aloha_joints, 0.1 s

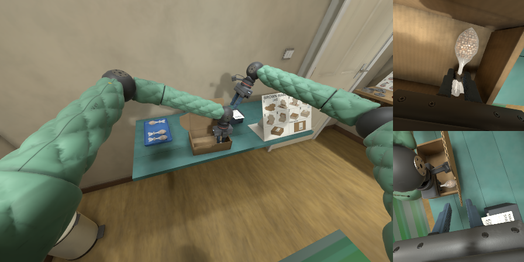R joints 86 39 -80 83 108 -86 -64, 885 -161 231, -13 39 -91, 95 30 -1, 31. L joints 96 13 -115 91 95 -67 93, 765 -97 28, 0 0 -100, 29 -96 0, 21. Torso joints 625. Base. Head 4 39. Camera 150 12 616, 77 6 -64, 8 -100 0
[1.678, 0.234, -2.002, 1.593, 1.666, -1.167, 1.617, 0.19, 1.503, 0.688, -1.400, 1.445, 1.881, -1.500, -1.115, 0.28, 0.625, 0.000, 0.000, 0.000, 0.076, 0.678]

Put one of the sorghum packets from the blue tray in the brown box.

[1.666, 0.234, -2.006, 1.590, 1.652, -1.156, 1.621, 0.29, 1.503, 0.688, -1.400, 1.445, 1.881, -1.500, -1.115, 0.28, 0.625, 0.000, 0.000, 0.000, 0.076, 0.678]
